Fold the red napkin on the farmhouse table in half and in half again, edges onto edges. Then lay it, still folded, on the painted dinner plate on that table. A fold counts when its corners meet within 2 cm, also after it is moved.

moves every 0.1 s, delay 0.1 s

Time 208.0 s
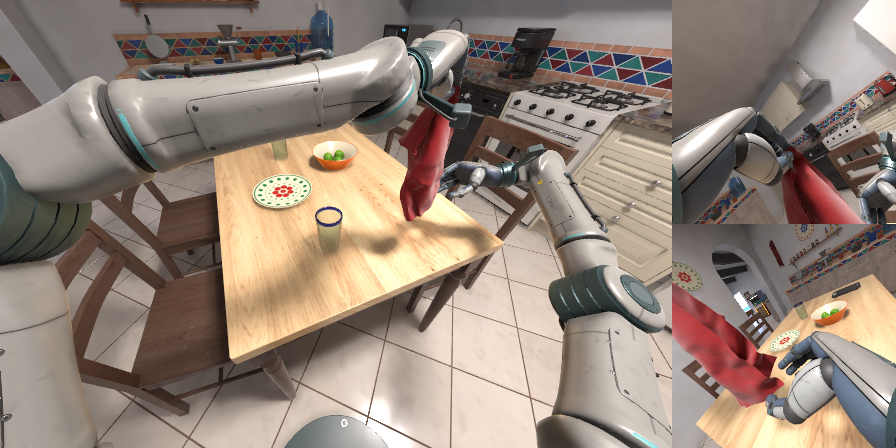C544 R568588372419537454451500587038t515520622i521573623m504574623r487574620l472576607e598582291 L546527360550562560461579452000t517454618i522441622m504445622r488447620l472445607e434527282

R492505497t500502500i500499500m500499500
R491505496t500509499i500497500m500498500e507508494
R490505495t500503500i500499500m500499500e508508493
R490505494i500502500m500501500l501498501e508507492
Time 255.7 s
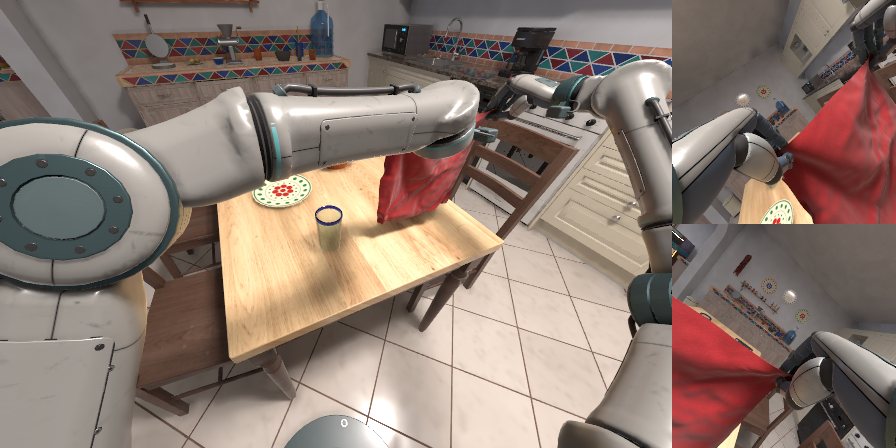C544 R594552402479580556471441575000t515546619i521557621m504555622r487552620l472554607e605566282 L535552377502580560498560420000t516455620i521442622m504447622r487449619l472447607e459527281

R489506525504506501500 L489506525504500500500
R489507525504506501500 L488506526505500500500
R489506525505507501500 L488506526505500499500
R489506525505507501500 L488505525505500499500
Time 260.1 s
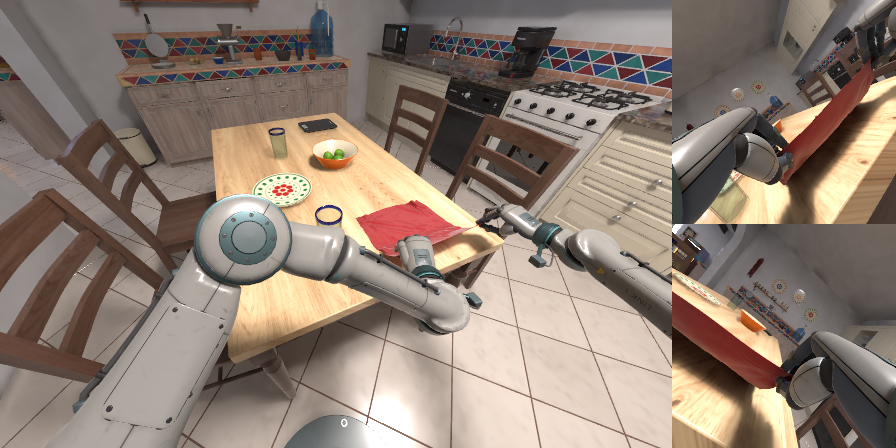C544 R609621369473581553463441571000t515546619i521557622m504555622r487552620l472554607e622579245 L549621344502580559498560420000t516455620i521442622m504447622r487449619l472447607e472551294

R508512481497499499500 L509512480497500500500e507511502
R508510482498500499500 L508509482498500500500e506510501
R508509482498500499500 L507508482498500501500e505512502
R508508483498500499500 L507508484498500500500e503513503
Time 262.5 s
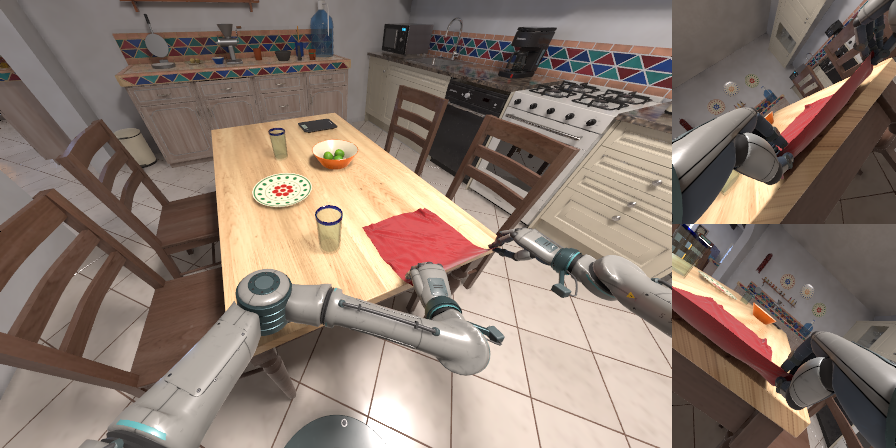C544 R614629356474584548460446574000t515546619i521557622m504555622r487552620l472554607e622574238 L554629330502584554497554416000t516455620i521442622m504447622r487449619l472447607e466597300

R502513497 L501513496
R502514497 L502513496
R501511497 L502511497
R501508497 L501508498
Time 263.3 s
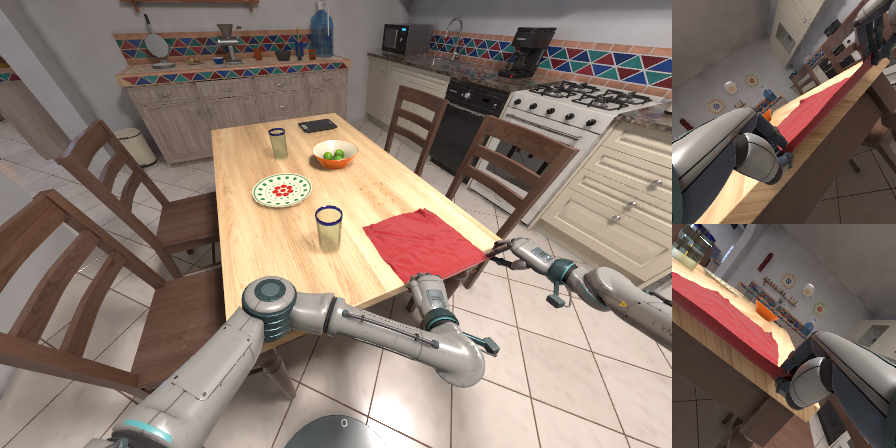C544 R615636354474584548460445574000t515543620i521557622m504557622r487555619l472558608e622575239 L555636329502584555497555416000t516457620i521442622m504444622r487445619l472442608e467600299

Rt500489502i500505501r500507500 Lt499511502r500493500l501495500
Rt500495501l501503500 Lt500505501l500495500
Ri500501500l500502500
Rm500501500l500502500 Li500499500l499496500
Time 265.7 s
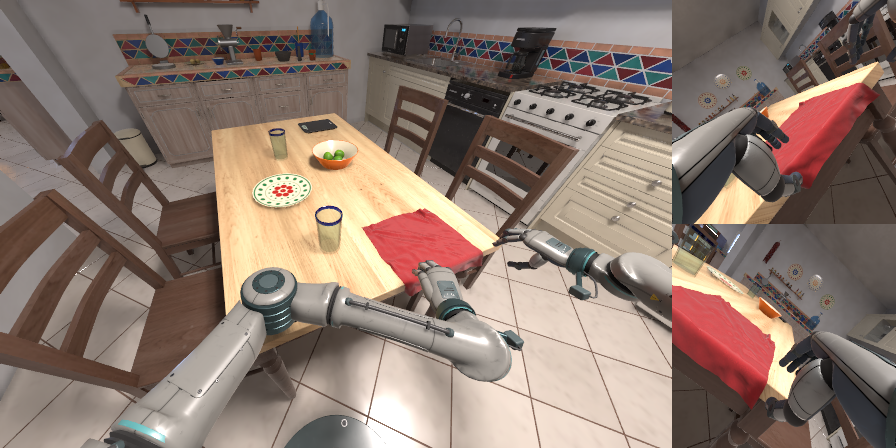C544 R616623352479590539458456579050t514515622i521580623m504580623r487580619l472582606e621567236 L556623327501590544497544410049t515484622i521420623m504420623r487420619l473419607e468595300

R485478532496499498500e502520520 L486479532495500500500
R485479533496500498500e503532525 L486479534496500500500l500499500
R484484535497501498500 L485486535497500500500
R482492536498502498500 L484493537498501500500
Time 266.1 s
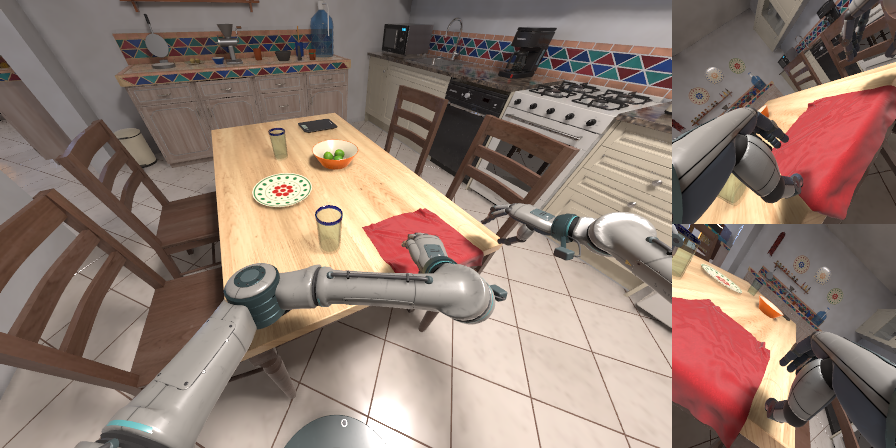C544 R609615367482593533457462582050t514515622i521580623m504580623r487580619l472582606e621579247 L550615341501593538497538408050t515485622i521420623m504420623r487419619l472418606e461594302

R479499538498502499500e491523537 L483500539498502500500e485513500
R477502540e488513540 L482503540498502500500e486517498
R477503540499501499500e486507538 L482505540
R478505538499502498500e483509538 L482505540499502500500
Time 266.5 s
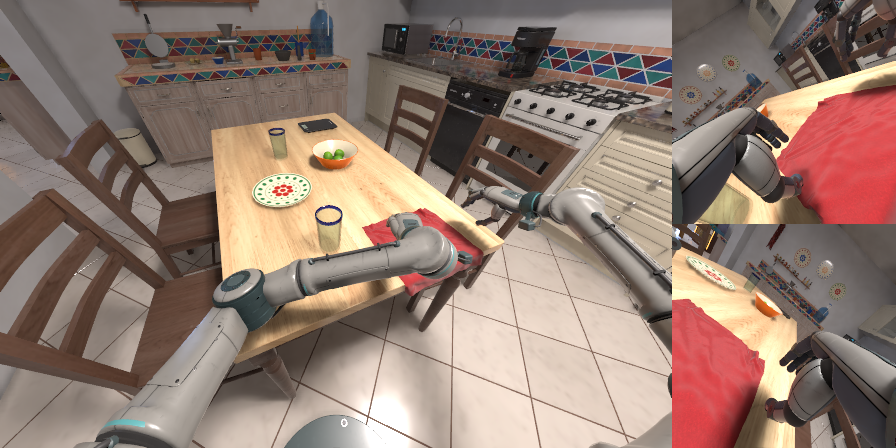C544 R600615384483594531458465584050t514515622i521580623m504580623r487580619l472582606e616586264 L542615358502594535494535406050t515485622i521420623m504420623r487419619l472418606e455600302

R478504539499503499500 L482505540
R478506539499502499500 L482505540499502499500
R478506539499502499500 L483505540499502499500
R478506539499502499500 L482504540499502500500e500503499
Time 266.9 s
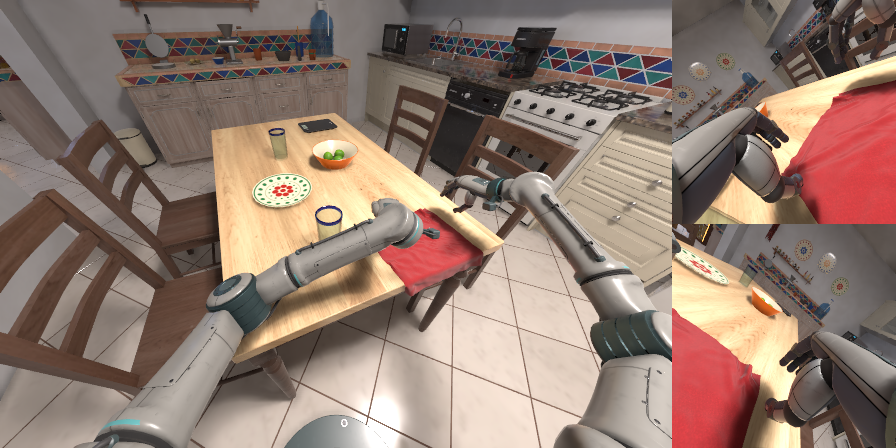C544 R591617399485594530460467585050t514515622i521580623m504580623r487580619l472582606e609589278 L535618374503594533492533406050t515485622i521420623m504420623r487419619l472418606e453602301

R479505539500502499500 L483504539e503502499
R481505539500502499500 L484505538499501500500e503496500
R484505532500502499500 L486504532499502500500e501490503
R488504523500502499500 L490502522e500491502
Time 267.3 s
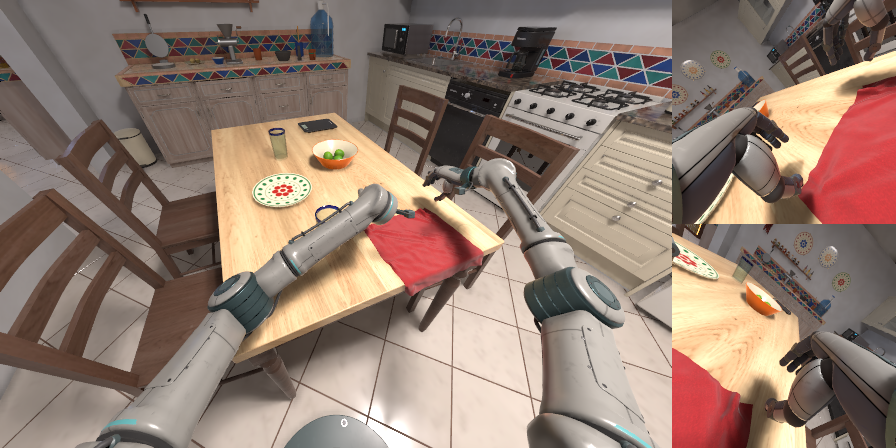C544 R582619415486595528462469587050t514515622i521580623m504580623r487580619l472582606e592588295 L528620391503595530489530405050t515485622i521420623m504420623r487419619l472418606e454601301

R494502513 L495500512e501495501
L500499504
hold
hold
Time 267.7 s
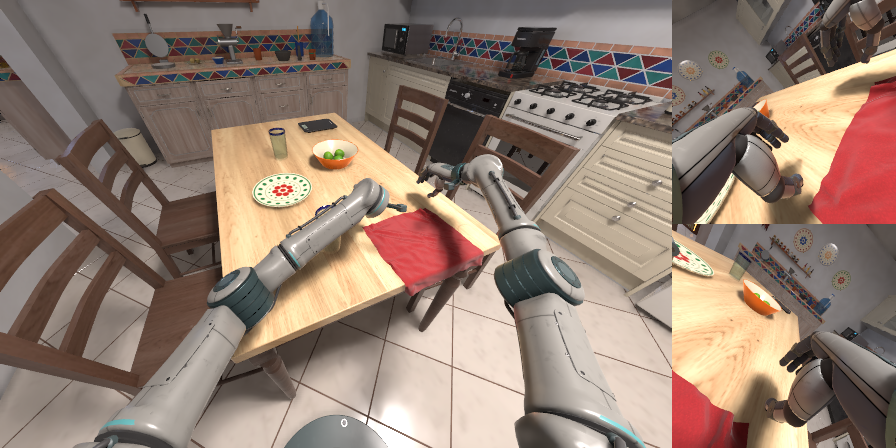C544 R579620420487595529463469587050t514515622i521580623m504580623r487580619l472582606e581584302 L526620396503595531489531406050t515485622i521420623m504420623r487419619l472418606e454598302

hold
L499500500
R500501500500501500500
R501503499501502500500 L500503500
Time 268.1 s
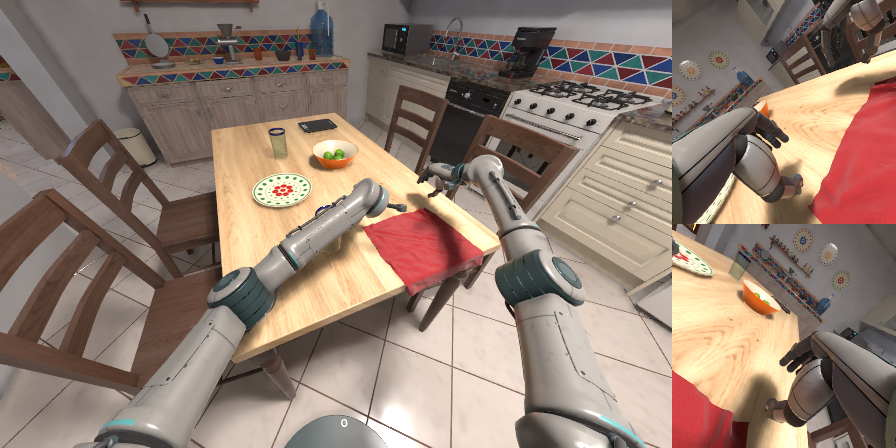C544 R580620420488595529463469588050t514515622i521580623m504580623r487580619l472582606e582585302 L526620396503595531489531406050t515485622i521420623m504420623r487419619l472418606e454598302

R502505497504504501500 L500506499
R503509495507507502500 L500510498
R503513492508510503500 L500513498
R503514491509511503500 L499515498
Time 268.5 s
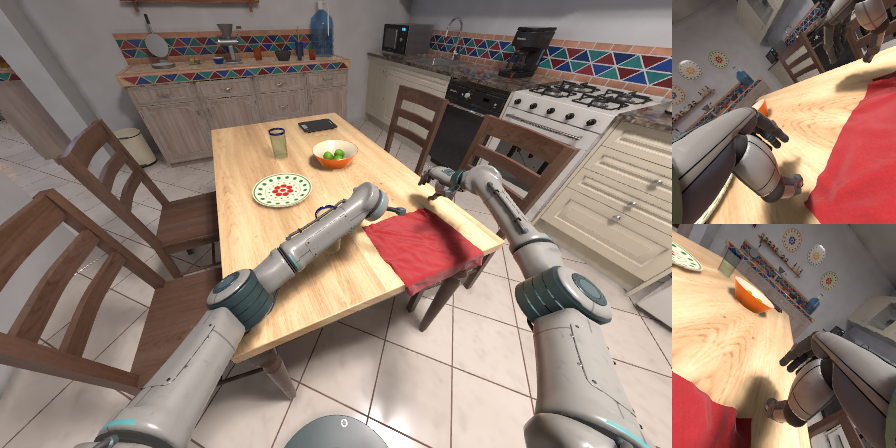C544 R581623418490592538473460588050t514515622i521580623m504580623r487580619l472582606e593590294 L526624395503595531489531406050t515485622i521420623m504420623r487419619l472418606e454600302

R502514492509510503500 L498515498
R501514493508509503500e515509483 L499514498
R501513494507507503500e510509488 L499514498
R501511497505504502500e505506494 L500512499
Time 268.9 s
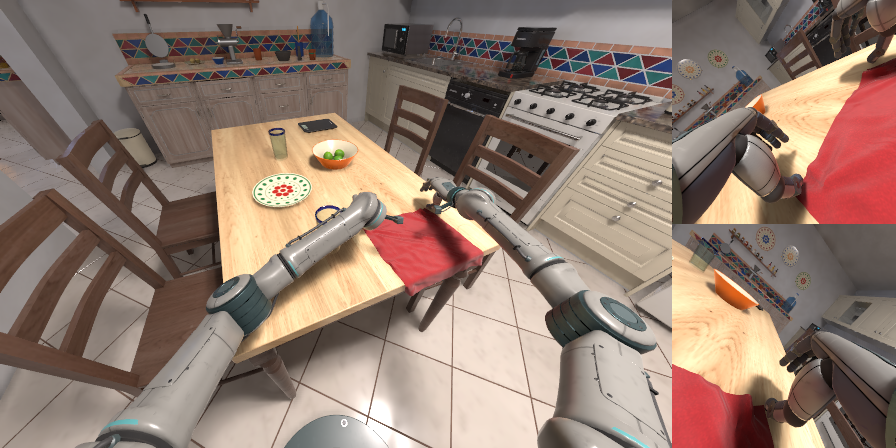C544 R582629416492586551487449585050t514515622i521580623m504580623r487580619l472582606e601594286 L525631394503595531489531406050t515485622i521420623m504420623r487419619l472418606e453603301

R500508499 L500509500
R500506500 L500506500
R500505500 L499507500
hold
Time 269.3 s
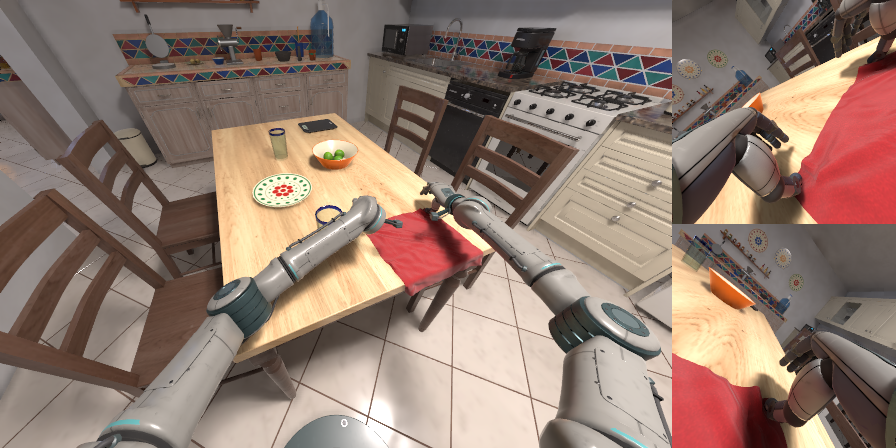C543 R582632416492585553488447584050t514515622i521580623m504580623r487580619l472582606e601595286 L525632394504595531488531406048t514483621i521420623m504420623r487419619l472418606e453604301

Lt501502501
Rt501500500 Lt501503501
hold
Rt501499500 L500507502t501504501
hold
R501502503 Lt502504501
R501503503
Lt502505502
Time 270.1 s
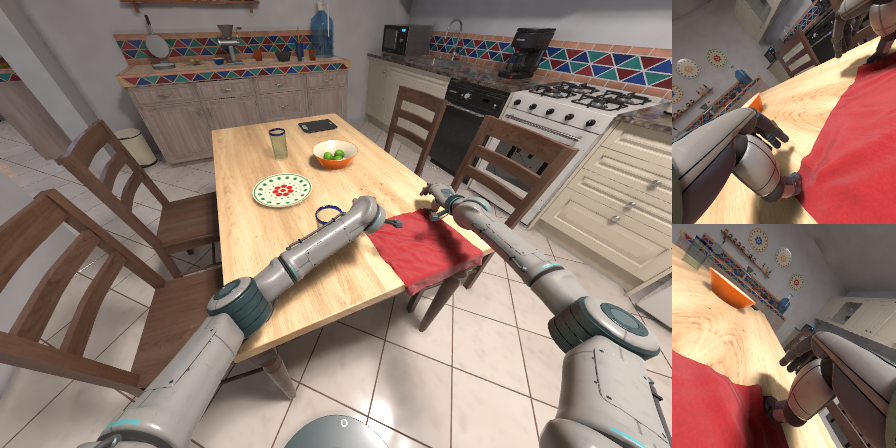C543 R582632416492585553488447584049t515516622i521580623m504580623r487580619l472582606e601595286 L525632394504595530488531406048t514483621i521420623m504420623r487419619l472418606e453604301

hold
Rt500498501 Lt502506502
hold
R501504502 Lt503506501
R501506502 Lt503507501
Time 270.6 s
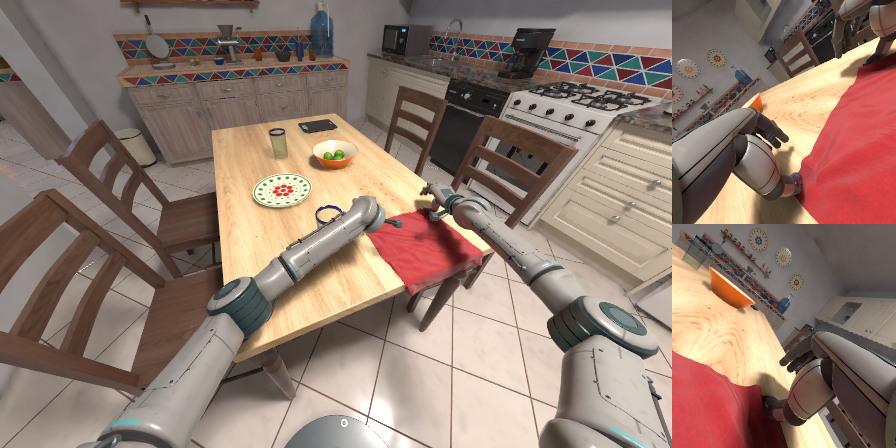C543 R582632416492585553488447584049t515516622i521580623m504580623r487580619l472582606e601595286 L525632394504595531488531406048t514483622i521420623m504420623r487419619l472418606e453604301

Rt500497500
hold
R500506502t499495501 Lt503508500
Rt499495501
hold
R501506502t500494501 L500507502t503508501
R503506504 L500507502500498500500
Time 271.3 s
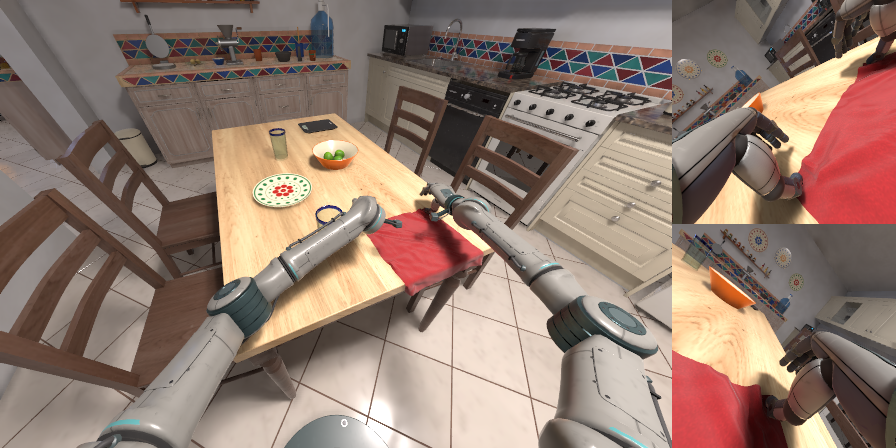C543 R582632416492585553488447584048t515517622i521580623m504580623r487580619l472582606e601595287 L525632394503595531488531406049t515484621i521420623m504420623r487419619l472418606e453604301

R504506506t500493500 L499506503500497500500t502508501
R505506507t499493500 L499506504500496500500
R506506508t498493500 L498506505500496500500
R507505509 L498506505500495500500
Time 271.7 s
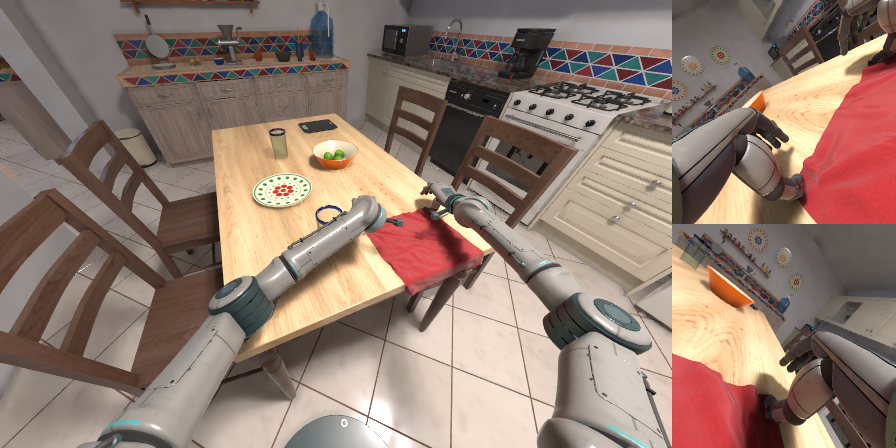C543 R584632418492585552488447584049t517516621i521580623m504580623r487580619l472582606e599595289 L525632395502595531493531405052t516487622i521420623m504420623r487419619l472418606e454603302

R507505511500501499500t497494501 L497506506500495500500t501504500
R505505512t496494501 L497506507500496500500t500501500
R504505513 L496506509500496500500t500499500e507501498
R503506513t497495500 L495506510500496500500t499497499
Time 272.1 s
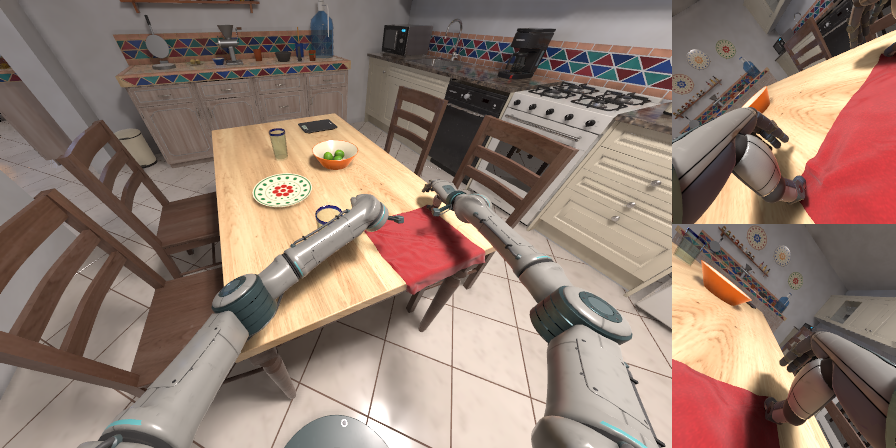C543 R586632422493585552488447584051t515514622i521580623m504580623r487580619l472582606e595595292 L523632397501595530499530405053t517488621i521420623m504420623r487419619l472418606e457602302

R502506513t498496500 L496506509501496500500t499497499
R502506512t499497500 L496505509501496501500t498498499
R501505511t499497500 L496504508500496501500t498499500
R501505508t499498500 L497503507
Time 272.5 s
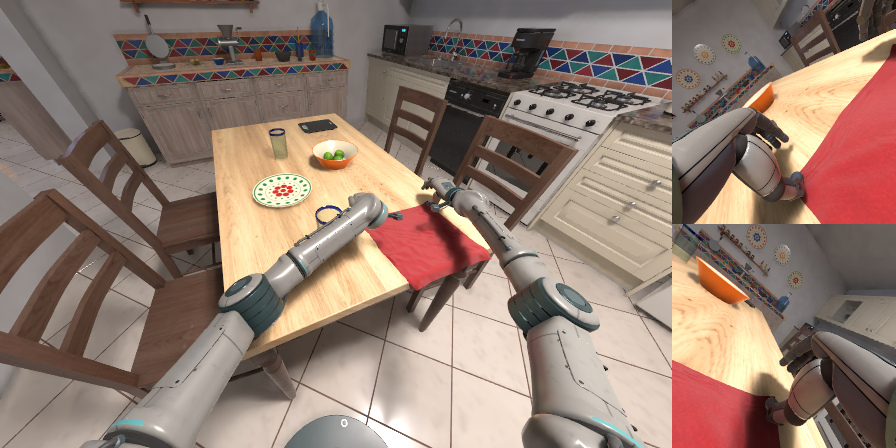C543 R586632426492585552488447584050t515515621i521580623m504580623r487580619l472582606e590596296 L522632400499595531503531405049t517484620i521420623m504420623r487419619l472418606e459601301

R501505505t499498500 Lt497501501
Rt499498500 Lt497501500
Rt499499499
Rt498498499 Lt496501500
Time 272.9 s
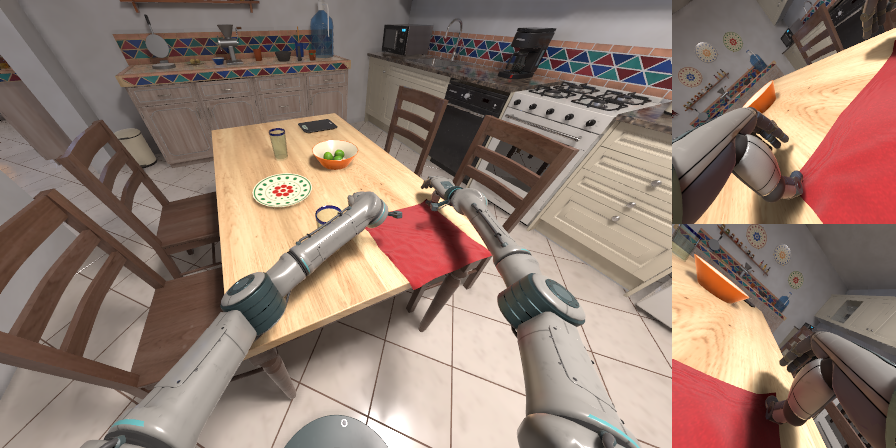C543 R586633427493585552488448584048t516517620i521580623m504580623r487580619l472582606e586596298 L521632401498595531505531405048t517482620i521420623m504420623r487419619l472418606e460600301

hold
R500502501t498498500 L499502501
Lt497502500
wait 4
Rt498498500
hold
hold
hold
Lt497503501
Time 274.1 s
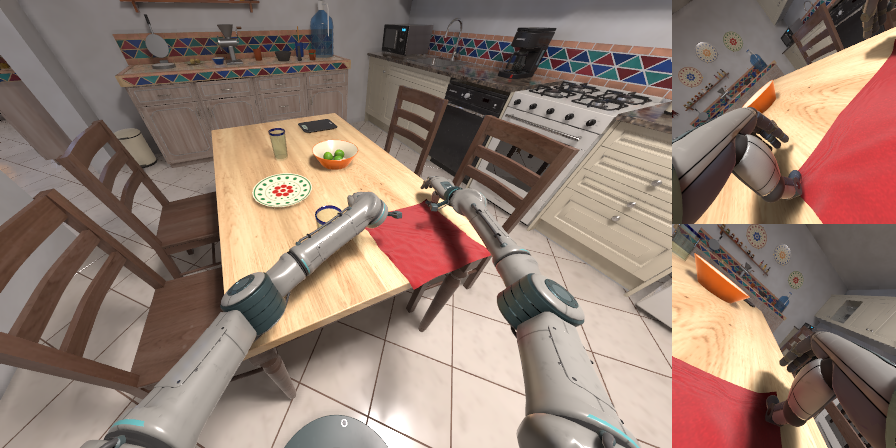C544 R586633427493585552488447584048t516517619i521580623m504580623r487580619l472582606e586596298 L521633401498595531505531405047t516482619i521420623m504420623r487419619l472418606e460600301

hold
Rt498497501 Lt497502500
hold
Lt496504500
Lt496504500
hold
Rt497497500 Lt497503500
hold
Lt498503501
Rt498497500 Lt499503501
hold
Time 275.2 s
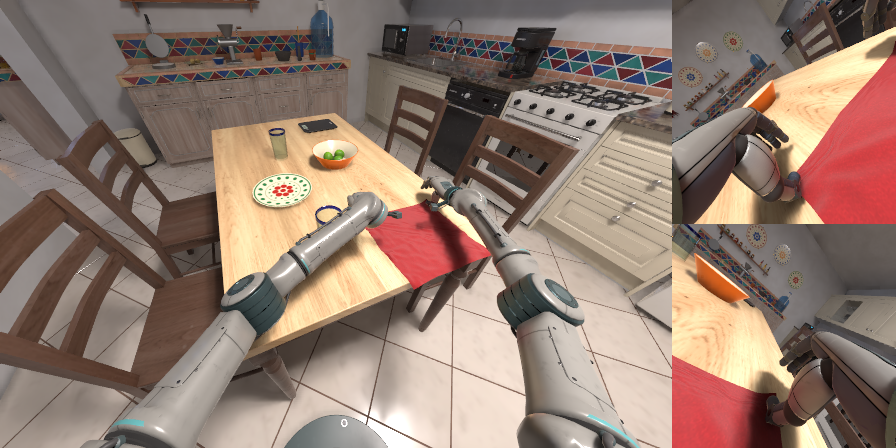C544 R586633427493585552488447584049t515516619i521580623m504580623r487580619l472582606e586596298 L521633401498595531505531405048t514483619i521420623m504420623r487419619l472418606e460600301

Rt498496501 Lt499504500
R501501500t498491501i500505500m500505500r500505500l500504499 Lt499510501i500495500m500495500r500495500l500495499
R501497500 L500497500
R501492498t498491501 L501491499t500510501
R502485495500499500500 L504485495
R503479490499498500500t500498501 L507480490t501500502
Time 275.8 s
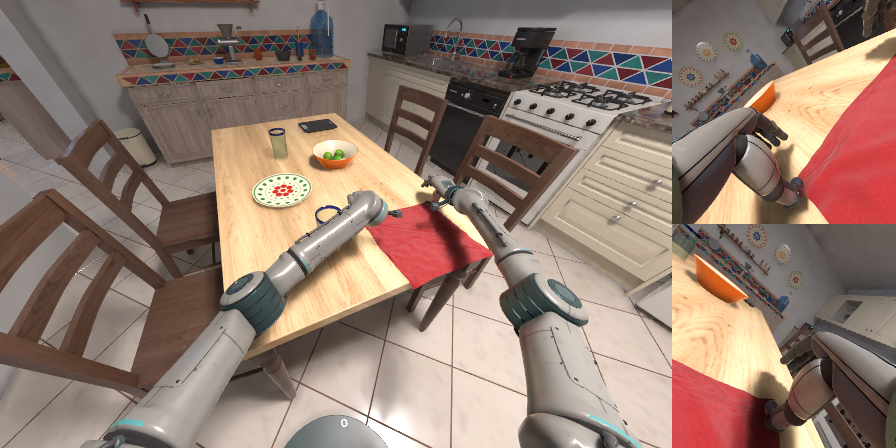C544 R586631426493585552488448584061t514508620i521585623m504585623r487585619l472586605e589594296 L521630400498595530505530405062t514492620i521415623m504415623r487415619l472413605e459599301

R507481478497495499500t501502502 L514482479501501500500t501498502e495500501
R512487467495493499500 L522487469501502500500t501497502e495504499
R515491459493491499500t501502501 L528491462501503500500e496504499
R515492457492490498500 L529492459501503500500t500499500e499501500
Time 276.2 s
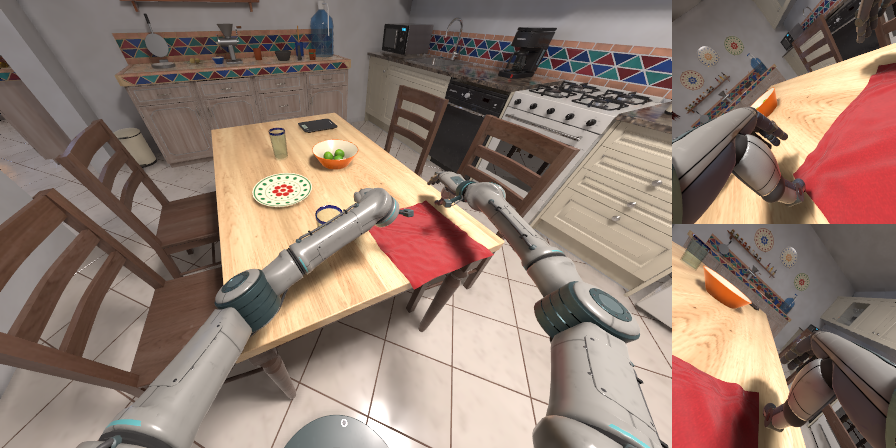C544 R590624416491588547481452586061t514509622i521585623m504585623r487585619l472586605e602591286 L528623390499595532503532405061t515491622i521415623m504415623r487415619l472413605e457599302

R516493455492489498500 L529493457501503500500e502499500
R516493455492489498500 L529493458501503500500e506499499
R516497456493491498500 L528497458500503500500e508498499
R517502455494492499500 L527502456498502500500e511497499
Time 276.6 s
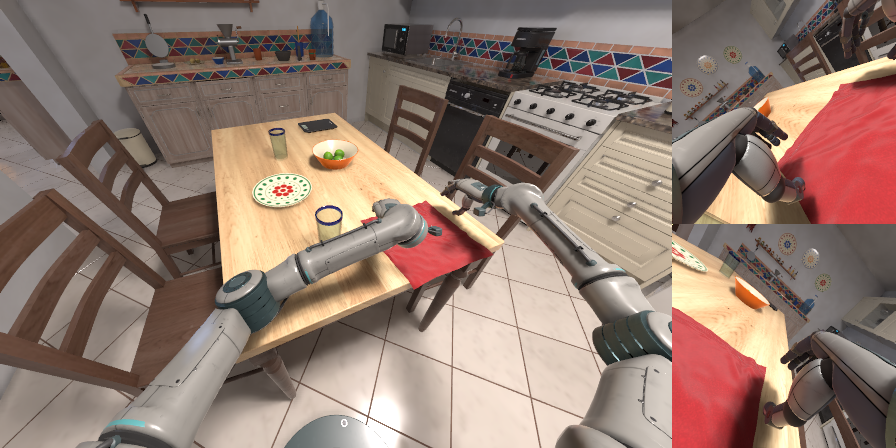C544 R597621396488593535467463587060t515510622i521585623m504585623r487585619l472586605e613588272 L541620372501594534499534406060t515490622i521415623m504415623r487415619l472413605e459599301

R518506454494493499500 L524506455496501500500e511498498
R518509453495494498500 L521509455495501501500e512498498
R517512455496495498500 L519511457495500501500e513499497
R517513458496496499500 L519512458496500500500e514500496
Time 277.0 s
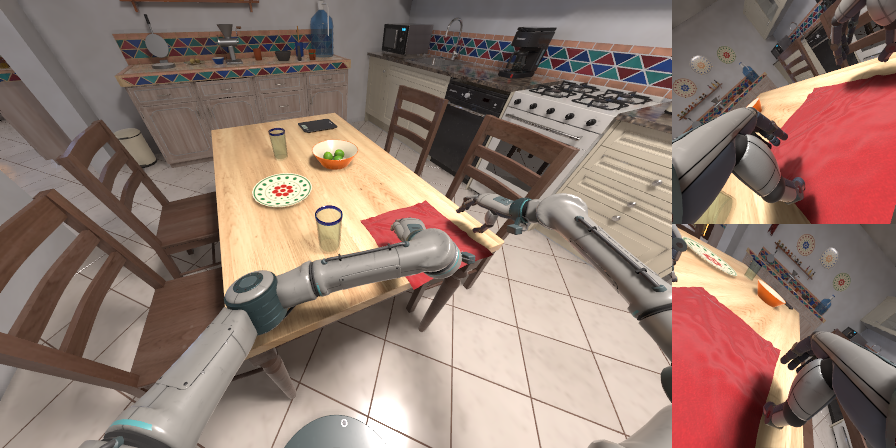C544 R605624376488596527458471586060t515510622i521585623m504585623r487585619l472586605e620584256 L551623352501596529497529404060t515490622i521415623m504415623r487415619l472413605e464598300

R516513463497497500500 L517513462497500500500e512500496
R514513468 L514513469e512503495
R511512476 L510511477e510503496
R507509484 L507509484
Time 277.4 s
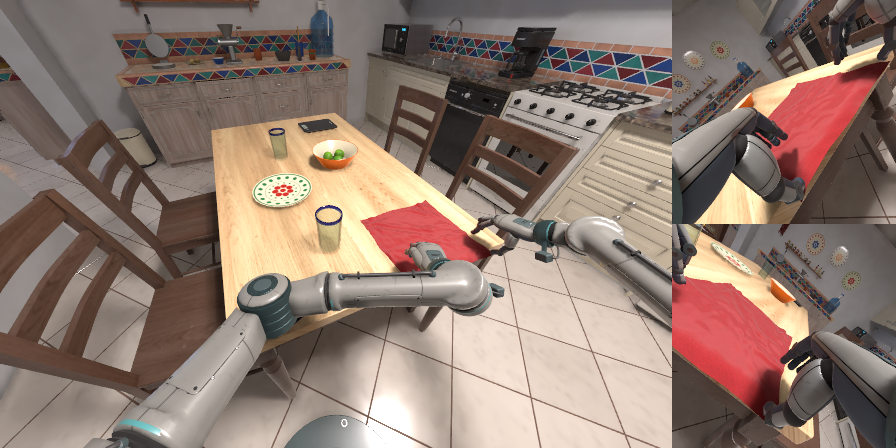C544 R611629360488596523455474585060t515510622i521585623m504585623r487585619l472586605e622578244 L558629336501597526497526404060t515490622i521415623m504415623r487415619l472413605e469599299

R504505492 L503505492
R501502497
hold
L501500500
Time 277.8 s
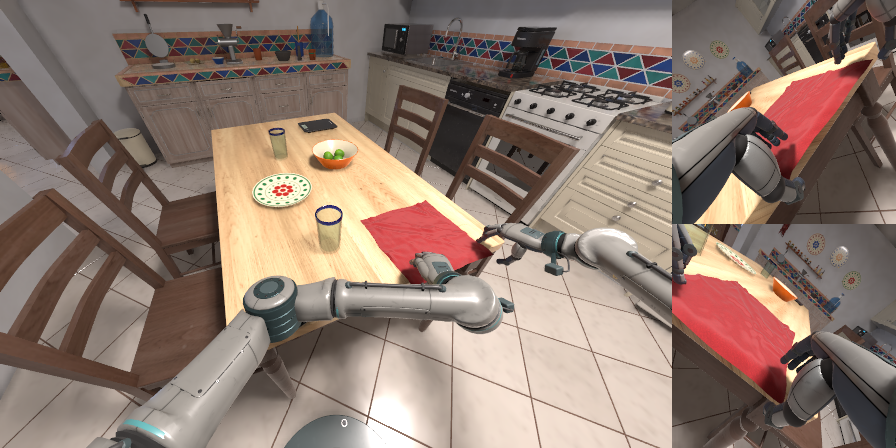C544 R613631357487596523455474585060t515510622i521585623m504585623r487585619l472586605e622577242 L559630333501597526497526403060t515490622i521415623m504415623r487415619l472413605e470599298

hold
L500500500
R500499500
R500499499
R500499499
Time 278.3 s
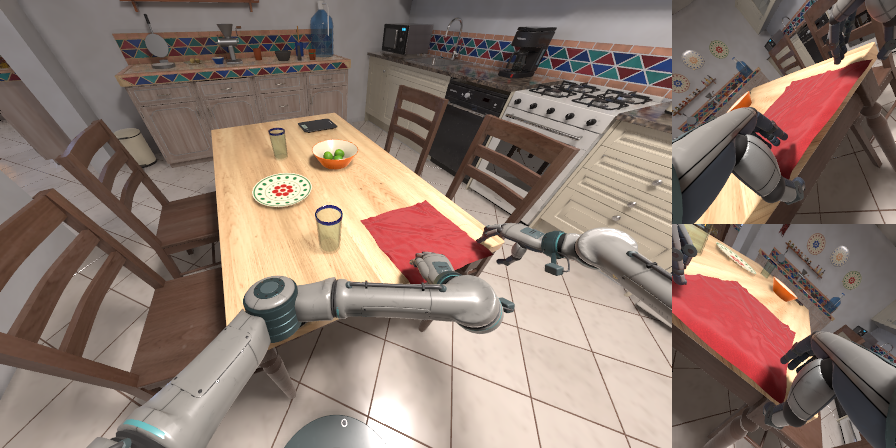C544 R613631357487596523455474585060t515510622i521585623m504585623r487585619l472586605e622577242 L559630333501597526497526403060t515490622i521415623m504415623r487415619l472413605e470599298

hold
hold
R500505499503500501500 L500504499504500500500
R501509498507500504500 L500509497509500500500
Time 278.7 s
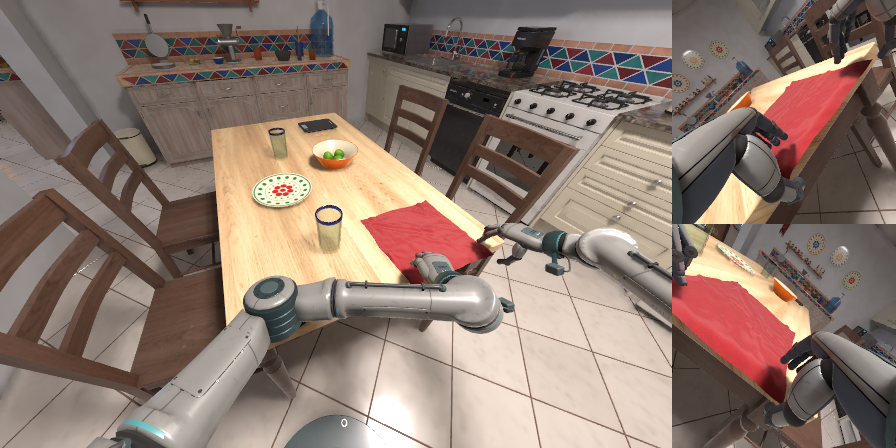C544 R613631356487596525455472585060t515510622i521585623m504585623r487585619l472586605e622577242 L559631333501596528497528404060t515490622i521415623m504415623r487415619l472413605e470599298

R502513497511500506500 L500514496513500500500
R503517497514500508500 L500517496516500499500
R503517498516501508500 L499516497517500499500
R503514500515501508500 L498514498517500500500e502505497
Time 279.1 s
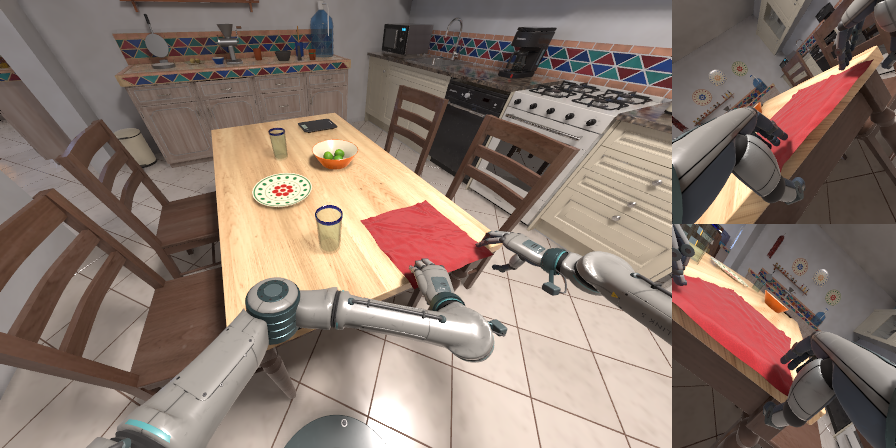C544 R613637356477587543459451577060t515510622i521585623m504585623r487585619l472586605e622578240 L559637332502587549497549413060t515490622i521415623m504415623r487415619l472413605e470600298

R501512502514500507500 L497512501515500500500e502505497
R498509506512500505500 L496510506512500499500
R495506513507501503500 L494506513507500500500
R493502517 L492503518
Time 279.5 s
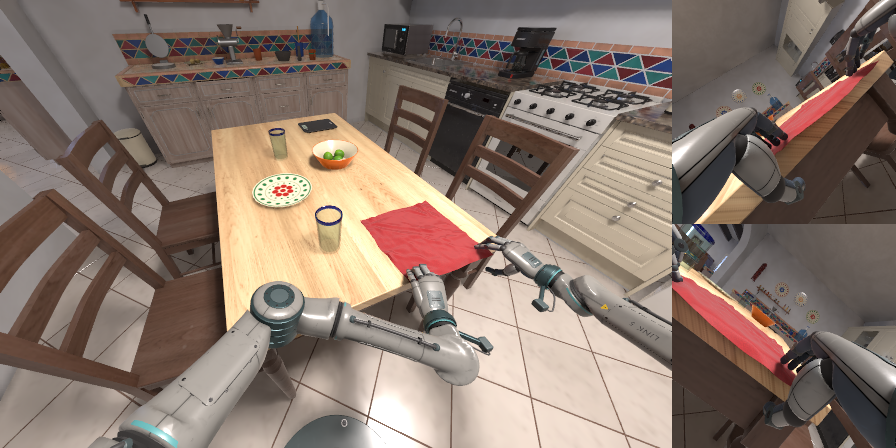C544 R612641359470577557464436568060t515510622i521585623m504585623r487585619l472586605e622581243 L557641335502577564497564423061t515490622i521415623m504414623r487415619l472413605e470602297

R493500516 L492501517500500500500
R495498512t500502500i500498500r500496500l500497501 L494500513t500497500i500502500m500503500r500503500l500503501
R498495505t501505500i500495500m500498500r500497500 L497497506
R500492499t500504500i500495500m500495500r500496500l500496501 L499492499t500495500m500505500r500505500l500504501
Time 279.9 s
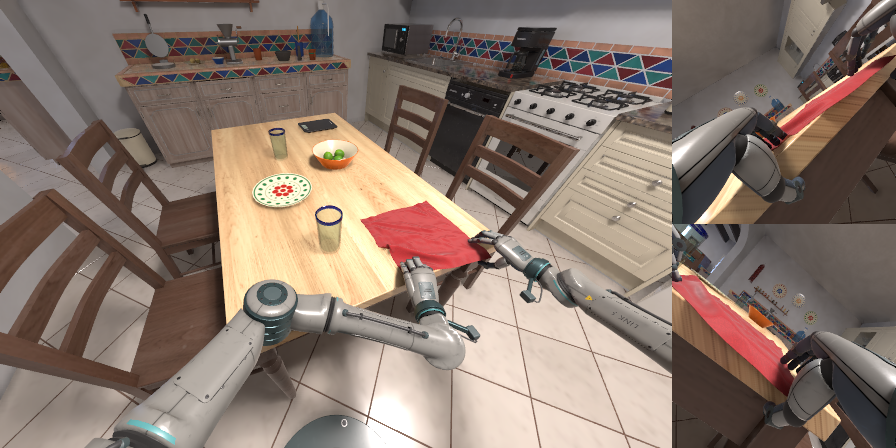C544 R610640364470577557464436568057t515512622i521583623m504585623r487583619l472584606e622583247 L555641340502577564497564423057t515488622i521416623m504416623r487417619l472415606e467602298

R502489496t500503500 L501489496i500502500m500504500l500503501
R502489495t500502500i500496500m500495500r500495500l500496501 L501489495i500502500m500505500r500505500l500504501
R502489496t500502500m500496500 L501489495m500504500e501497501
R501489497t500502500i500494500m500495500r500495500l500497501 L501489497t500504500i500507500m500505500r500505500l500504501
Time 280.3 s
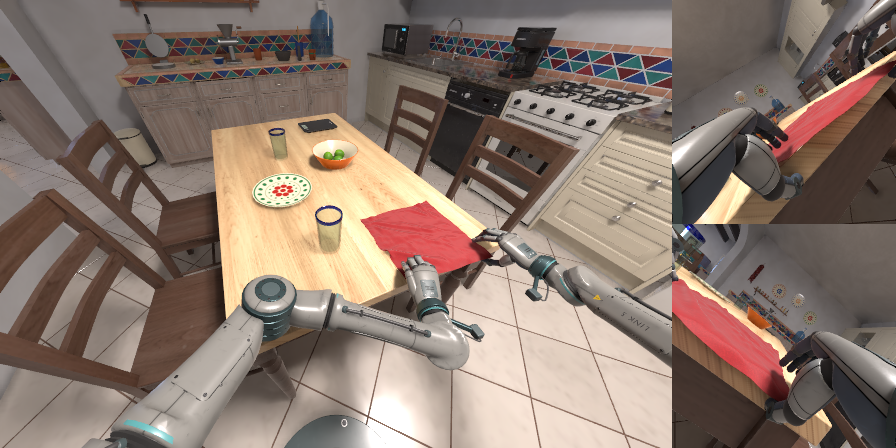C544 R611636362470577557464436568048t515515622i521578623m504579623r487578619l472580607e622581244 L555636339502577564497564423050t515485622i521418623m504422623r487422619l472420607e467599299

R501490499t500503500i500496500m500496500l500497501 L499490499t500500499i500498500m500501500r500502500l500502500
R501492500t500501500i500499500m500499500r500494500l500494501 L499492500t500494499i499500500m500501500l500502500
R500496500t500506499i500497500m500498499r500495500l500494501 L499496500t500490500i500505500m500505500r500504500l500505501
Rt500508500i500496500m500495500r500495500l501494500 L499500500t500491501r500505500l500505501
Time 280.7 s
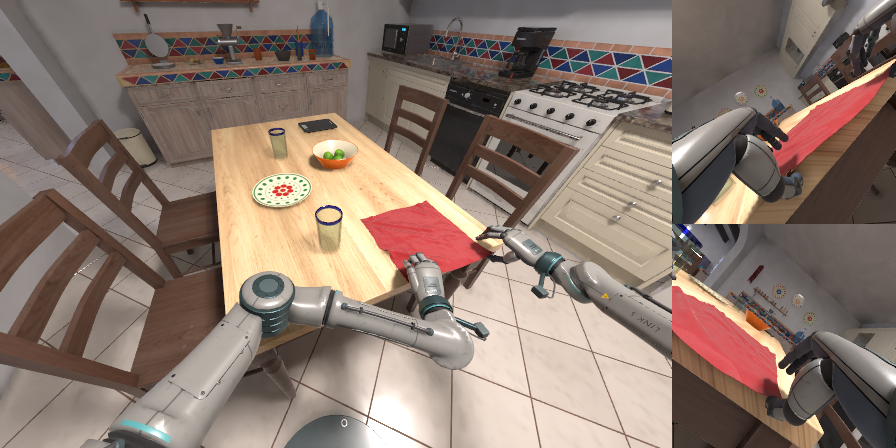C544 R611632362470577557464436568043t515517622i521575623m504575623r487573619l472575608e622580242 L555632338502577564497564423046t515483621i521419623m504424623r487424619l472423607e467598300

R500502499t500504500r500497500 L499502499t500493501m500505500r500505500l500506500
R501502498t500504500i500496500m500496500r500495500l500497500 L500502498t500497500i500510500m500505500r500505500l500505500
R501502498t500504500i500497500m500495500l500497500 L500502497t500496500m500505500r500505500l500504500
R501502498t500506500i500496500m500495500r500495500l500495500 L500502497t500495500i500510500m500505500r500505500l500505500
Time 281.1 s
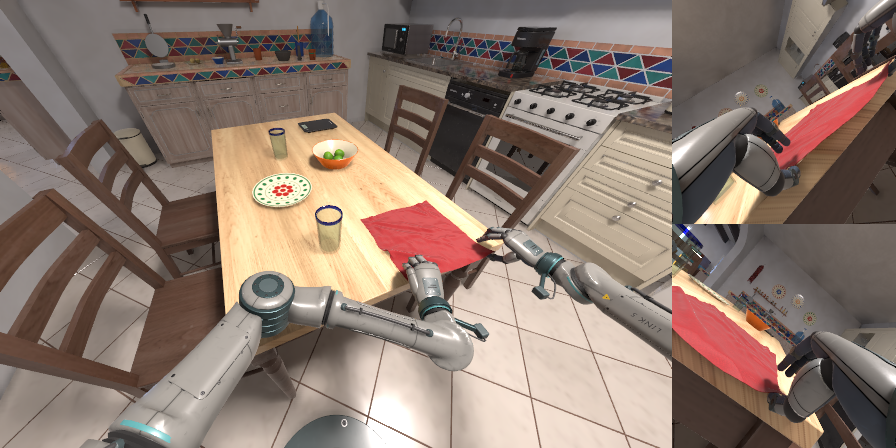C544 R611633361470577557464436568030t515525622i521569623m504569623r487567619l472569608e622580242 L555633338502577564497564423028t515474622i521432623m504432623r487432619l472430608e467598300

R501503498t500504500i500496500m500495500 L500502498m500505500r500505500
R501503498t500504500i500496500m500495500r500495500l500495500 L500502498t500495500i500506499m500505500r500505500l500505500
R502502498t500504500i500496500m500495500 L500502498t499495500m500505500r500505500l500504500
R502502498t500509500i500496500m500495500r500495500l500496500 L500502497t499495500i500505499m500505500r500505500l500505500
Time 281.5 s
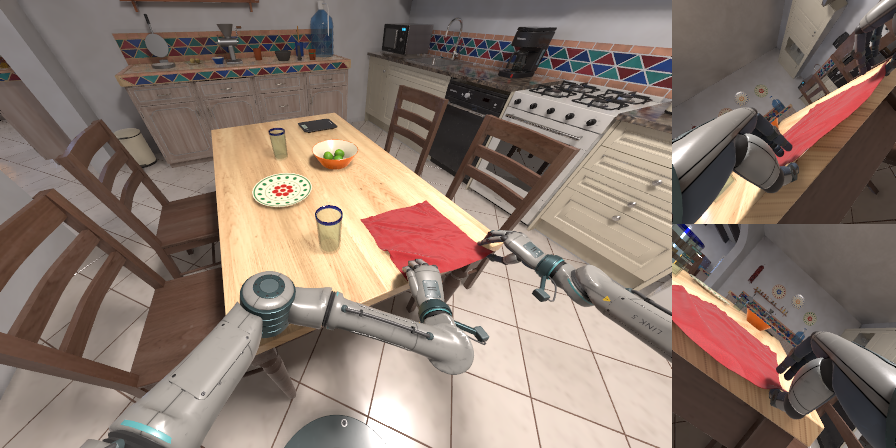C544 R612634360470577557464436568019t515530622i521564623m504563623r488562620l472564608e622580242 L555634337502577564497564423015t515468622i521439622m504438623r487438619l472436608e467598300

R501502498t500504500i500496499m500495500l500496500 L500502497t500495500i500502500m500505500r500504500l500504500
R501502498t500504500i500495499m500495500r500495500l500496500 L500502498t500495500i500501500m500505500r500505500l500504500
R501502498t500503500m500495500r500495500l500496500 L500502498t500495500i500503499m500505500r500505500l500504500
R501501498t500504500i500499500m500495500r500495500l500495499 L500502498t500495500i500504499m500505500r500505500l500505499
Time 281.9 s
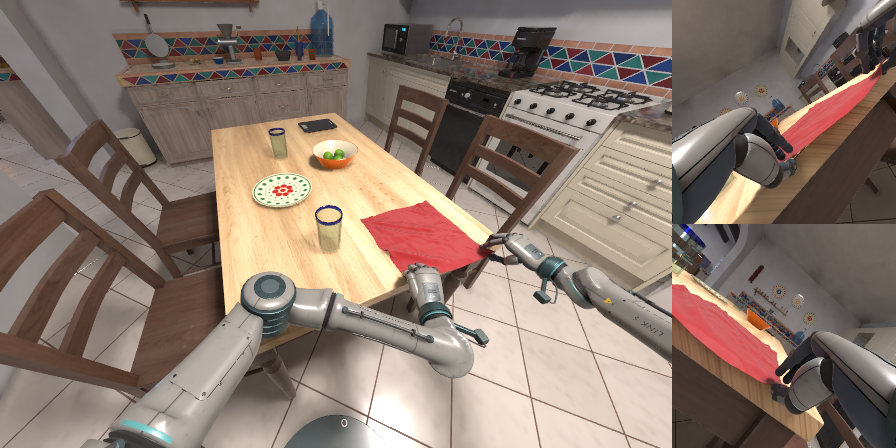C544 R612635359470577557464436568007t516536622i521559622m504556623r487556620l472559608e622580241 L554635336502577564497564423005t515463622i521442622m504444623r487444620l472441608e467598299

Rt499504500m500495500r500495500l500495499 Lt500495500m500505500r500505500l501505499
Rt499504500m500495500r500495500 Lt500495500i500497501m500505500r500505500
R499498503499499500500t500504500i500497499m500495500r500495500l500499500 L499498502499500500500t500494500i500502500m500506500r500505500l500501500
R498495506498499499500t500504500i500496499m500495500r500496500 L498495505498500500500t500494499r500504500
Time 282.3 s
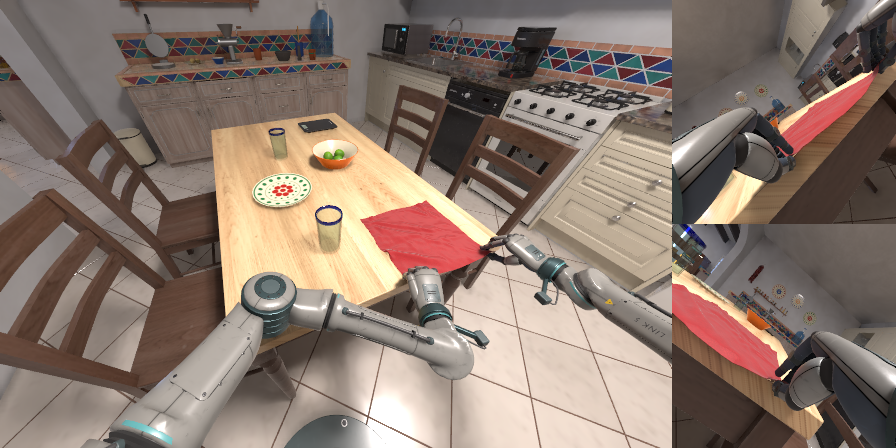C544 R612635360470577556464436568000t515540622i521559622m504551623r487550620l472554607e622580242 L554635336502577564497564423000t515459623i521443622m504449624r487450620l473446607e467598300

R497491510496500498500t500505500 L495491509496500500500t500498499i500504499
R496489513495500497500t500506500i500502501l500498500 L492488513494500500500i500504499l500501500
R495487514495500497500t500507499l500496499 L491487516494499500500i500504498l500504499
R495487514495500497500t500507499i500498500l500496499 L491487516495499500500i500504499l500504499e489500503
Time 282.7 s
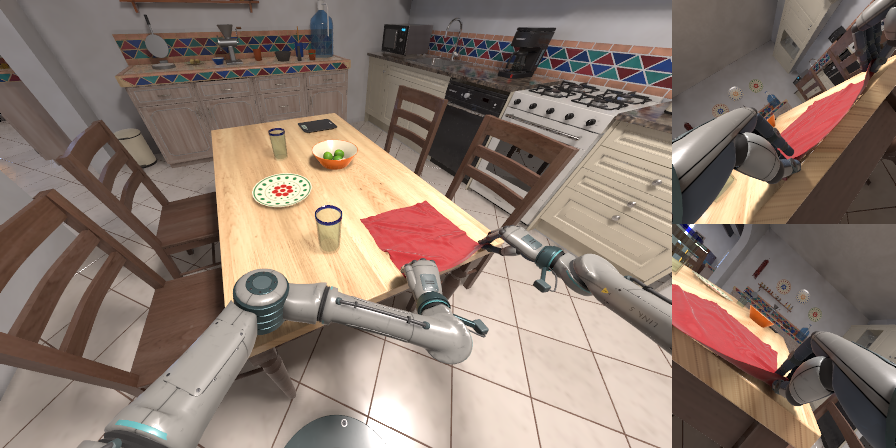C544 R611631364472581551461442571000t515542623i521557622m504550625r487548620l472553607e622580244 L553631338503581558497558419003t519468626i521448620m504453623r487452620l472446607e464597301

R496490511496500498500 L493490512495500501500t498489496i500501500m500501499l500503499
R498494507497500499500i500496499 L496494506t500487495i500503499m500503498
R500496503t500504498i500495499 L499496503499500500500t501484494i499504499
Lt501484493i499506498m501504498
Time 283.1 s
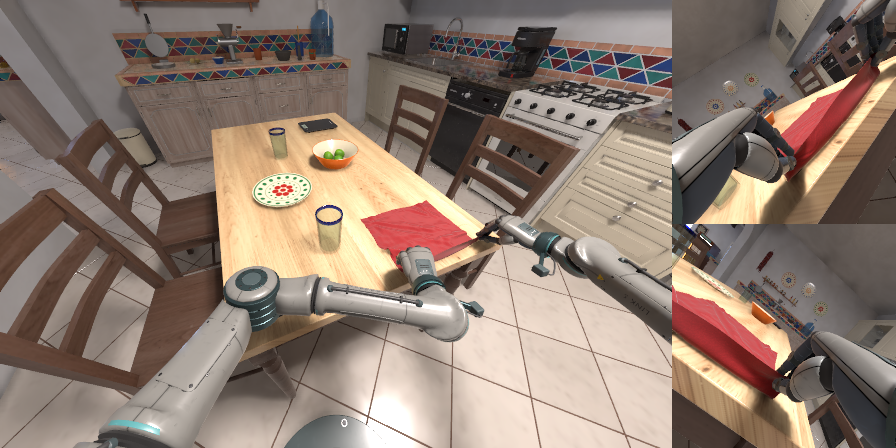C544 R610627368474585547460447575000t516543624i521556621m504551625r487548620l472550606e622581246 L550627342501585553497553415000t516459623i522448620m504452623r487452620l472450606e461596302

Lm501504498
Rt499503498i500495498
hold
hold
Rt499503499i499505502
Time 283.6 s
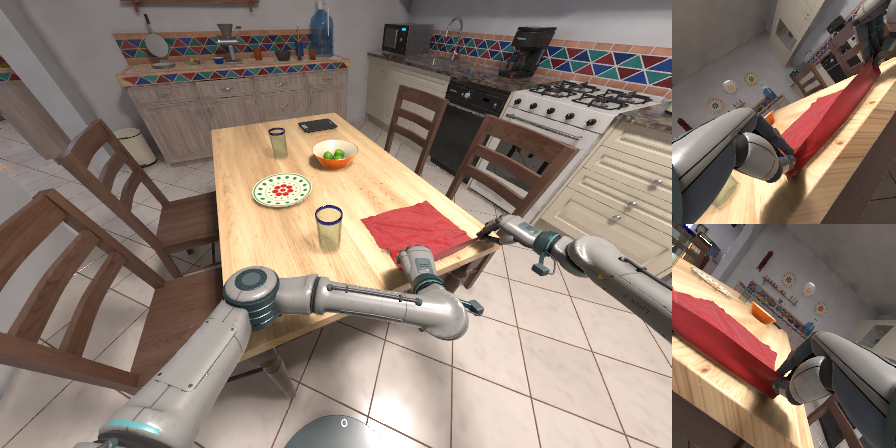C544 R610627368475585547460447575000t516541623i522554621m504550624r487548620l472550606e622581247 L550627343502585553498553415000t516458623i521448620m504452623r487452620l472450606e461596302

R499501500t499502499
Rt499503499i499509502r500501500l500501500
Rt500508497i500503501m500496498
Rt501513495i500498499m500495497
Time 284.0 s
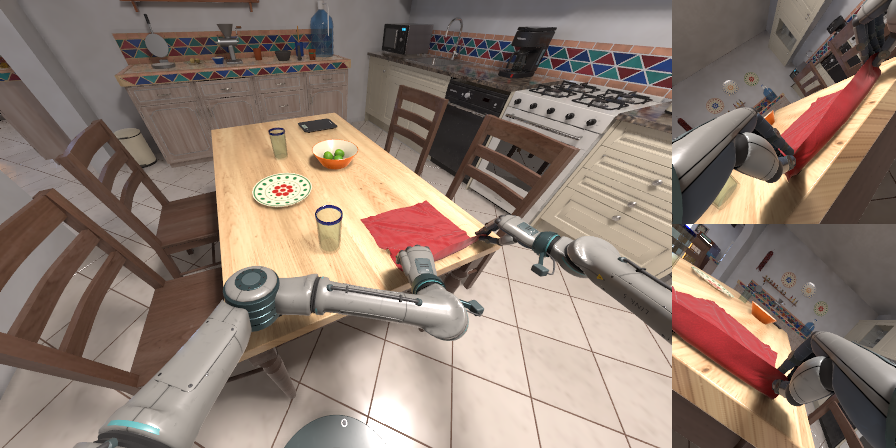C544 R610627368475585547460447575000t516542623i521561622m504549624r487548620l472550606e622581247 L550627343502585553498553415000t516458623i521448620m504452623r487452620l472450606e461596302

Rt501515494i500495499m501494497
hold
hold
hold
